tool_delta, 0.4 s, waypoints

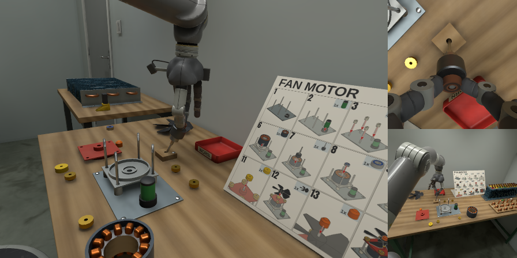R -24 190 611, -3 100 5, 16 -4 99, 19, tips 0 -23 175, 30 95 176, 0 20 177, -30 95 176. Camera 1111, 2 33 94, 100 -5 0

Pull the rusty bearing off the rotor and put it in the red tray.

R500498497489500504485t500537481i500499500m500447463r500499500
